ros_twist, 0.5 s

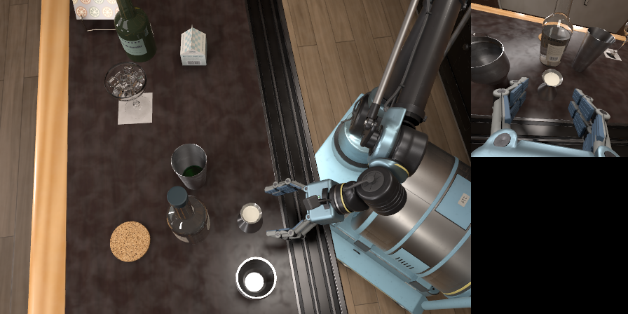R 319 486 98, 60 48 -65, 62 -79 0, 90. Camera 251 722 1052, 22 -28 -93, -79 -61 0

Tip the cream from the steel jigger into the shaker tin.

twist: {linear: {x: 0.071, y: 0.054, z: -0.071}, angular: {x: 0.00, y: 0.00, z: 0.00}}
gripper: {position: 0.090}
